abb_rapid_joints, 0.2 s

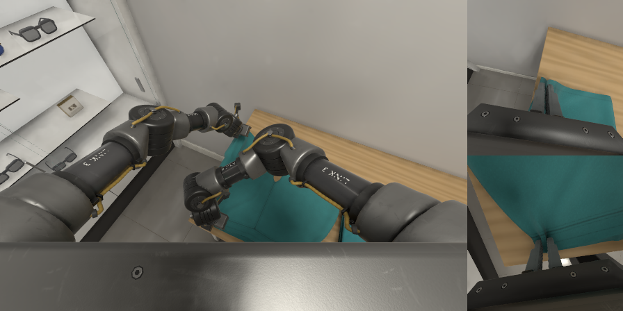R joints 62 -20 -120 86 -72 -29 42, 283 72 16, 8 -4 -100, -39 -92 0, 11. L joints 67 -4 -108 44 -27 -19 -73, 697 -41 72, 55 -27 -79, -43 -90 0, 4. Torso joints 877. Base. Head 0 58. Camera 119 0 758, 53 0 -85, 0 -100 0
T_ROB_R: MoveAbsJ [61.8,-19.6,-120.0,85.9,-72.2,-28.6,42.3], vmax, fine, tool0;
T_ROB_R: g_MoveTo 11.0;
T_ROB_L: MoveAbsJ [67.1,-4.3,-107.7,44.5,-26.8,-19.5,-72.7], vmax, fine, tool0;
T_ROB_L: g_MoveTo 4.4;
Set_torso [876.9];
Set_base [0.0,0.0,0.0];
Set_head [0.0,58.0];

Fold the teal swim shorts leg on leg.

T_ROB_R: MoveAbsJ [61.7,-19.5,-120.1,85.4,-71.9,-28.6,41.8], vmax, fine, tool0;
T_ROB_R: g_MoveTo 6.0;
T_ROB_L: MoveAbsJ [67.1,-4.3,-107.7,44.5,-26.7,-19.4,-72.7], vmax, fine, tool0;
T_ROB_L: g_MoveTo 0.0;
